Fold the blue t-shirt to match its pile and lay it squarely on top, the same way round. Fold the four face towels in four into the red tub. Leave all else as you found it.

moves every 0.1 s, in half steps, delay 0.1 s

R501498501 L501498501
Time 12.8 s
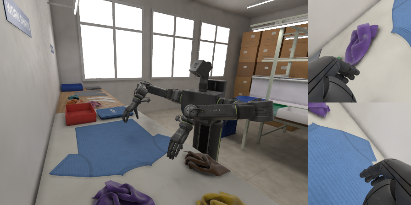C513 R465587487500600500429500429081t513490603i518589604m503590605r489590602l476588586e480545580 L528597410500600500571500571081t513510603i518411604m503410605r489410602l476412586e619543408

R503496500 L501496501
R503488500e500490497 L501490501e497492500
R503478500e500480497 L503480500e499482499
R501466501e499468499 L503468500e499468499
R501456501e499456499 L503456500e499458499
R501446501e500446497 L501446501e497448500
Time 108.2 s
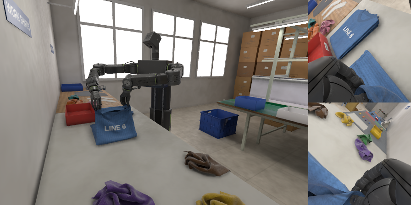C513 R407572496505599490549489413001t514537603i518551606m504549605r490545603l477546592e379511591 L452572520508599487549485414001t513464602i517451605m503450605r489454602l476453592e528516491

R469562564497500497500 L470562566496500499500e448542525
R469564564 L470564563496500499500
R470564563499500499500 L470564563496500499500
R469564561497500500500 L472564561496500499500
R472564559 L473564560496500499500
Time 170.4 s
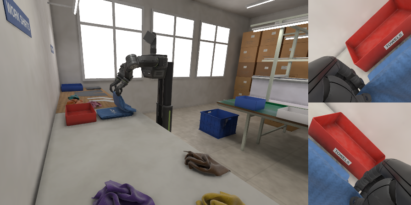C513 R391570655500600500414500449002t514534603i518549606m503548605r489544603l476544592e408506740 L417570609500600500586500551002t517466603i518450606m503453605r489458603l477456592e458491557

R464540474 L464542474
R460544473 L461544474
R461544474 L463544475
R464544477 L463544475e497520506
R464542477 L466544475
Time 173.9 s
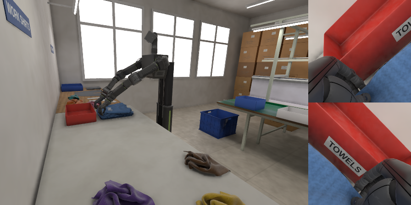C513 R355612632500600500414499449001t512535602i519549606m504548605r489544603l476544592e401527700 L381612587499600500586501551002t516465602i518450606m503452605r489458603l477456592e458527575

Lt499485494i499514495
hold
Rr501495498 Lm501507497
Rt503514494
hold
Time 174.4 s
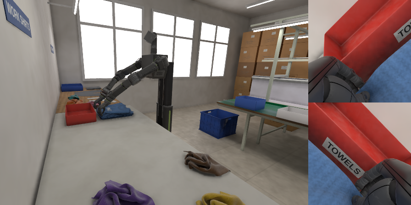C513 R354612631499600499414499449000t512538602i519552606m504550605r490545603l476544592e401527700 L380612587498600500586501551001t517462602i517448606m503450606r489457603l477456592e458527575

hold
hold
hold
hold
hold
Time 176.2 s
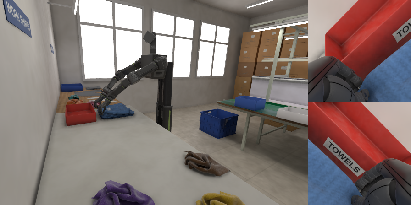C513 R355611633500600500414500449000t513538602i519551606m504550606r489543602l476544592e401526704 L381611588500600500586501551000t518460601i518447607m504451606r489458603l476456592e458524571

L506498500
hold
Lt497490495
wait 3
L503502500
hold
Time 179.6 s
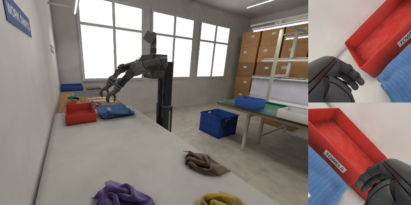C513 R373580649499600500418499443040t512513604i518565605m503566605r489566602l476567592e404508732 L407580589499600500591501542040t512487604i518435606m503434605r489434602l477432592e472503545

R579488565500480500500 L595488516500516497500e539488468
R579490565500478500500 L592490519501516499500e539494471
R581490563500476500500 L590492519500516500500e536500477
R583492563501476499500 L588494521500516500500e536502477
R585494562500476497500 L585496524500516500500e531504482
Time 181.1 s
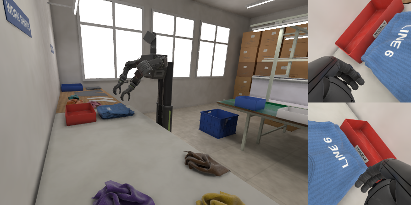C513 R401578671501600501435501424040t512513604i518565605m503566605r489566602l476567592e423499756 L437578597500600501597499525040t512487604i518435606m503434605r489434602l477432592e485503538

B454501500
B446501501
B444501501
B448500501
R493502493500500500500 B458500500
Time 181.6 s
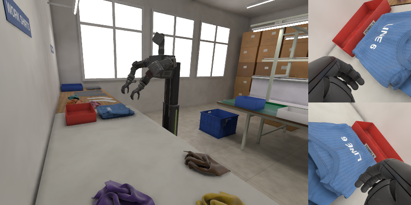C513 R425577684500600500435500424040t512513604i518565605m503566605r489566602l476567592e445499768 L462577610499600500597501525040t512487604i518435606m503434605r489434602l477432592e508503550

B474500500
hold
hold
hold
hold
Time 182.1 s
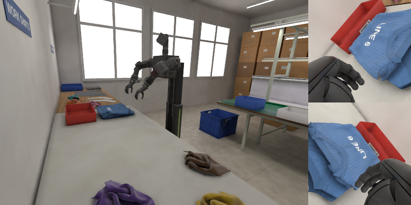C513 R429578686500600500435500424040t512513604i518565605m503566605r489566602l476567592e451499771 L465578612500600500597500525040t512487604i518435606m503434605r489434602l477432592e514503553

R507498504
hold
hold
hold
hold
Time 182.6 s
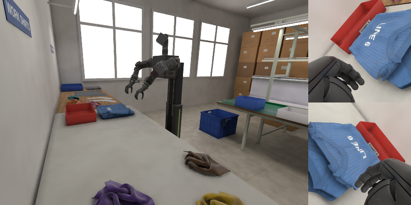C513 R430578687500600500435500424040t512513604i518565605m503566605r489566602l476567592e451499771 L466578613500600500597500525040t512487604i518435606m503434605r489434602l477432592e514503553

hold
hold
hold
B501500500
B509500500
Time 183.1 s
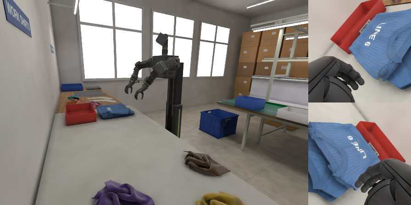C513 R429578687500600500435500424040t512513604i518565605m503566605r489566602l476567592e451499771 L466578613500600500597500525040t512487604i518435606m503434605r489434602l477432592e514503553

B521500500
B534500500
B543500500
B549500500
B550501500
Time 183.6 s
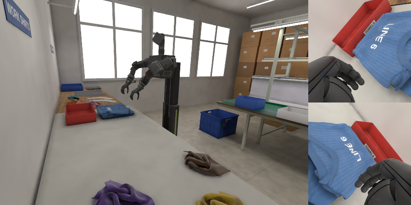C513 R411578677500600500435500424040t512513604i518565605m503566605r489566602l476567592e435499762 L448578602500600500597500525040t512487604i518435606m503434605r489434602l477432592e499503545

B548501500
B541500500
B530500500
B517500500
hold
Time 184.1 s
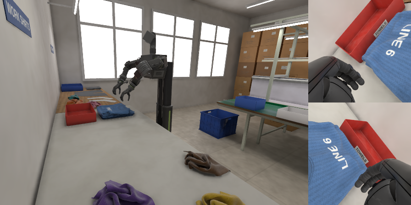C513 R397578668500600500435500424040t512513604i518565605m503566605r489566602l476567592e420499754 L434578594500600501597500525040t512487604i518435606m503434605r489434602l477432592e483503535

hold
hold
hold
hold
hold
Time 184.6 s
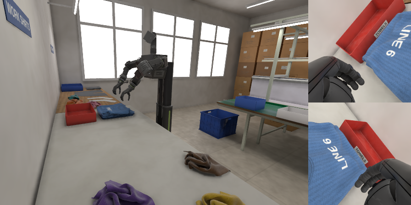C513 R398578669500600500435500424040t512513604i518565605m503566605r489566602l476567592e419499753 L435578595500600500597500525040t512487604i518435606m503434605r489434602l477432592e483503536

hold
hold
hold
hold
hold
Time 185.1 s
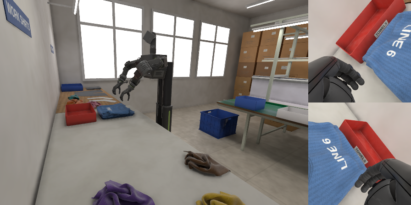C513 R398578669500600500435500424040t512513604i518565605m503566605r489566602l476567592e419499753 L435578595500600500597500525040t512487604i518435606m503434605r489434602l477432592e483503535

hold
R478500479500508500500t500501500m500499500r500499500l501500500 L473500499500494500500t500499500m500501500r500501500l500501500
R454502459500514500500i500499500r500498500l501499500 L446502501500490500500i500501500m500501500r500502500l500502500
R435506441500520500500t500506500i500497500m500498500 L422506500500486500500t501495500i500503500
R428508434500522500500t500502500i500498500m500498500r500498500 L412510499500484500500t500498500i500502500m500502500r500502500l500502500e450502532
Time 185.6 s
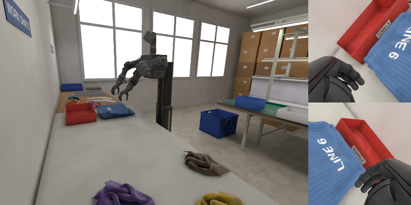C513 R391579663500600500430500429036t512516604i518564605m503564605r489565602l477567592e415502749 L426579595500600500595500530036t513484604i518436606m503435605r489435602l477434592e479503538

R428512434500524500500t500506499i500497499l500498500 L409512496500482500500t500494499i500504499e450504535
R429514435499524501500t500501500i500499500m500498500r500498500 L412514496499482501500t500499500i500501500m500502500r500502500e450510541
R434518436499524501500t500499500l500498500 L414516495499484501500t500497500i500502500l500501500e454510539
R435520435500522503500t500498501 L415520493499484501500t500502500i500499500m500501500
R436526436500518503500t500499500 L413526489501486501500t500502500
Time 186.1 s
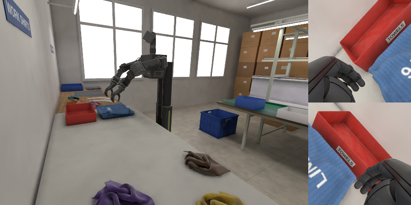C513 R376582649501600500419501441033t512516605i518562605m503562605r489563602l477565592e405508734 L407582594501600500591499541032t513482604i518438605m504437605r489437602l477435592e469505546

R436534436500516503500 L413534486501488501500
R436544436499512501500e470532416 L412544485500490503500
R438554435500512500500 L413554483499492501500
R439562436500510500500 L413564481499492501500e462540566
R445564439500510503500 L419566480499492501500e463544570
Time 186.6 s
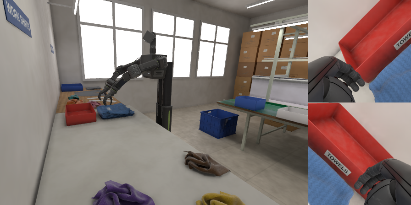C513 R364591638501600500414501448033t512517604i518562605m503562605r489563602l477564592e399515717 L390591591501600500588499547034t513484604i518438605m504438605r489437602l477436592e461512556

R461548457 L443550484e476534554
R481528476 L470526491
hold
L503500500500500503500
R504498501500500500500
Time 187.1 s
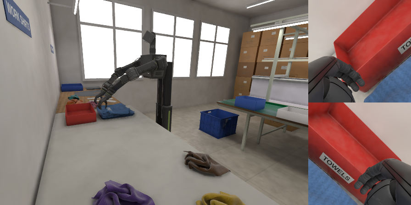C513 R358598632500600500413500451033t512517604i518562605m503562605r489563602l477564592e398519709 L383598589500600500587500549034t513484604i518438605m504438605r489437602l477436592e458516563

L503500500
hold
hold
R491518495501500496500t500502500i500498500m500499500r500499500l500499500 L496518496503500497500t500498500r500501500l500501500
R484536490504500493500t501507499i500496499m500498499r500497500l500497500 L490536490504500493500t501493499i500503499m500502499r500502500l500503500
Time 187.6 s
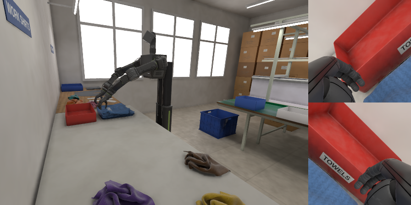C513 R358598632501600500413501451033t512517604i518562605m503562605r489562602l477564592e398519709 L383598589500600500587500549034t513483604i518438605m504438605r489438602l477436592e458516563

R480548489505500489500t500501500i500499500m500499500 L486548489505500491500t500499500i500500501m500501500
R481546490508500489500t501508498i500496499m500497499 L487548490505500491500t500493499i500504500m500502500
R489540495505500491500t500498500i500500501m500499500 L494542494504500493500t500501501i500500501r500501500
R497534497t500504500i500498500 L500534497t500497500i500503499
R503528500t499496501i500501500 L503528500t500503501i500501500m500501500
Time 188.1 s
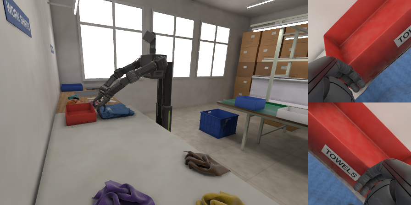C513 R355608631508600504413509451025t513522604i518559605m503560605r489560602l477562592e398523700 L380608588506600504587493549027t513479604i518440605m504440605r489440602l476438592e457522570

R503524500i500501500 L503524500i500501500
R503518500 L503520500i500499500
R501514499 L503514500
R503510500
hold
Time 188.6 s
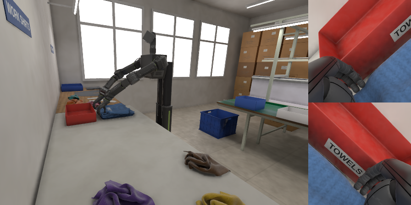C513 R355612631508600504413509451028t513519604i518560605m503560605r489560602l477562592e399525698 L380612588506600504587493549028t513481605i518440605m504440605r489440602l476438592e457525573

hold
Rt500499501 Lt500501500
hold
Li500500501
hold
Rt501498500
Li500501500
Rt501500500i500499500 Li500503499r500501500l500501500
Rt500501500r500496500l500495500 Lt500497500i500505499r500505500l500505500
R506502503t501510498i500495499m500498500r500495500 L506502500t501489497i500508498m500503499r500507500l500507500
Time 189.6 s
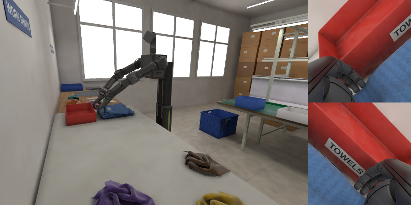C513 R355612631508600504413509451027t512520604i518559605m503560605r489559602l477561592e399525698 L380612588506600504587492549027t512480604i518442605m504440605r489441602l476440592e457525573

R507500504t502517495i499491498m500496499 L507502501t502481495i500511498m500505499
R509500503t502521494i499489497m500495499r500497500l500498500 L509502503t502480494i500511497m500505499
R509500503i499491498m500495499r500498500l500498500 L509502503m500504499r500502500l501502500
Ri500493498r500498500l500497500 L509502503t501490497i500507498m500504499r500503500l501503500
R507500504t501509497i500493498m500497499r500497500l500497500 L510500504m500504499r500503500
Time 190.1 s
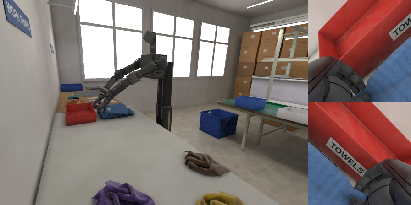C513 R356612631508600504413509451007t513534601i517552604m503554604r489554602l477555592e399525699 L381612588506600504587493549003t514464600i518451604m504446604r489447602l477446592e457525572

R507500504i500492498m500497499r500497500l500497500 L510500504i499507499r500503500l500503500
R509500505t501510496m500497499r500497500 L510500504t500493498i499508498m500503500r500503500
R509500505l500498500 L510500504t500492497m500503500r500503500l500503500e497496500
Ri500491498m500497500r500498500 Lt501491497i500509497m500504500r500504499
R507500504r500498500 L509500503i500510497l500503500
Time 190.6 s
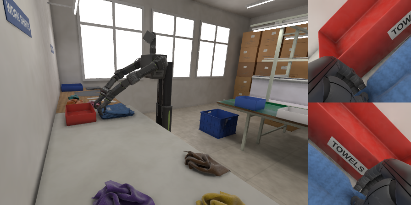C513 R357612632508600504413509451005t513536601i518552604m503553604r489551602l477552592e399525700 L382612589506600504587493549001t514463601i517451604m503449604r489451603l477450592e457524571

Rt501510496m500496499l500499500 Lt501491496m500504499
Ri499490497m500496499r500497500l500498500 Lt500490496i499511497m500504499r500503500l500502500
Rt501511496m500496499
L506502500t500489495i499511496l500501500
R504502501m501496499 Lt501488495i499512496m500504499r501503500l500502500
Rt501512495i500489496r500498499l500499500
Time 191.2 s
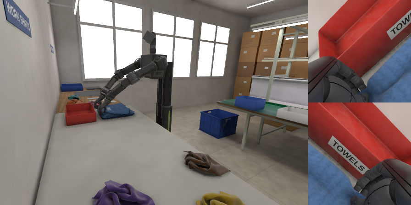C513 R357612632508600504413509451004t513536602i517552605m503552605r489549603l477550592e399525701 L382612589506600504587493549000t514463602i517451605m503451605r489454603l477454592e457524571

Rm500495498
Lm500504498r500502499
Lt501487494i500513495l500501500
Rr501498500
hold
hold
hold
hold
hold
Rt501512495
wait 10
R504500501 L506500500
R504494501 L503494500
R503486500500500503500e494490500 L501488499
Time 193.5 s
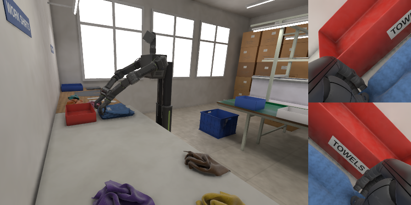C513 R357611632508600504413509451004t514536602i518552605m503552604r490549603l477549592e399525701 L382611589506600504587493549000t514464602i518452605m503452604r489455603l477456592e457524571

R503478500 L501480499
R504472501 L503472497
R506466503499500501500 L506466500499500501500
R507462501497500503500 L507462501
R509456503 L509456503
